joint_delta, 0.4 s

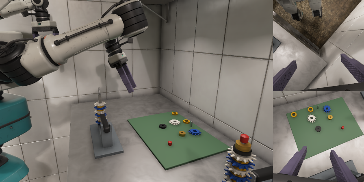R joints 128 54 -122 110 90 -97 -56, 449 -373 1059, 10 -40 -91, -97 -25 0, 67. L joints 126 26 -94 87 122 -103 64, 427 107 1200, 0 0 -100, 0 100 0, 128. Torso joints 389. Base. Camera -247 -697 1272, 88 38 -29, 39 -92 -1

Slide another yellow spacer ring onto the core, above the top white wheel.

R439546477385415575354500 L500499500500500500500500 B500500500
